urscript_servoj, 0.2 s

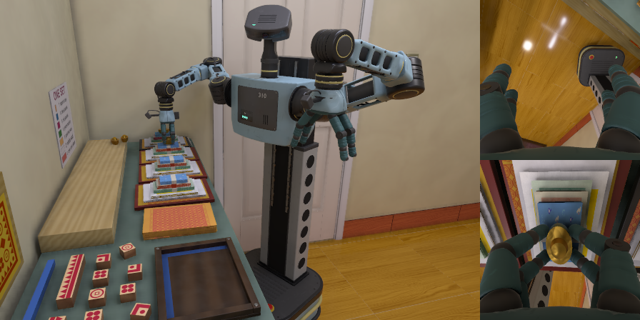R joints 68 132 -77 141 99 -74 130, 228 -420 36, 3 6 -100, -50 -86 -7, 21, tips 19 -20 131, 19 18 130, -19 19 131, -19 -18 131. L joints 11 113 9 102 -63 104 -75, 367 435 235, 0 0 -100, 0 -100 0, 112, tips 19 66 131, 19 -66 131, -19 -66 131, -19 66 131. Torso joints 621. Base. Camera 1035 827 472, -67 -66 -34, -71 71 1
servoj([1.1829, 2.2957, -1.3469, 2.4645, 1.7316, -1.2845, 2.2648]) # right
rq_move(206) # right
set_thumb([0.019, -0.020, 0.131]) # right
set_index([0.019, 0.018, 0.130]) # right
set_middle([-0.019, 0.019, 0.131]) # right
set_ring([-0.019, -0.018, 0.131]) # right
servoj([0.1858, 1.9645, 0.1578, 1.7855, -1.1017, 1.8103, -1.3041]) # left
rq_move(0) # left
set_thumb([0.019, 0.066, 0.131]) # left
set_index([0.019, -0.066, 0.131]) # left
set_middle([-0.019, -0.066, 0.131]) # left
set_ring([-0.019, 0.066, 0.131]) # left
set_torso([0.621])
set_base([0.000, 0.000, 0.0000])

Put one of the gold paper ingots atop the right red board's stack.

servoj([1.1810, 2.2918, -1.3497, 2.4634, 1.7280, -1.2811, 2.2670]) # right
rq_move(213) # right
set_thumb([0.019, -0.019, 0.131]) # right
set_index([0.019, 0.017, 0.130]) # right
set_middle([-0.019, 0.018, 0.131]) # right
set_ring([-0.019, -0.017, 0.131]) # right
set_base([0.000, 0.000, -0.0001])
